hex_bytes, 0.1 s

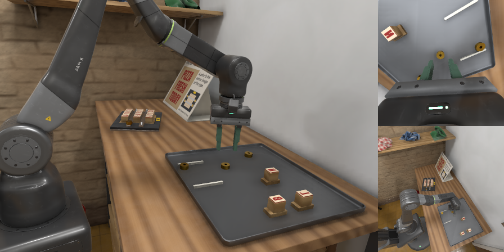R 127 291 726, 0 100 0, -100 0 1, 38. Base. Camera 365, 1 31 95, 100 -5 0

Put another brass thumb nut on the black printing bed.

806801801800800800A7B800800800
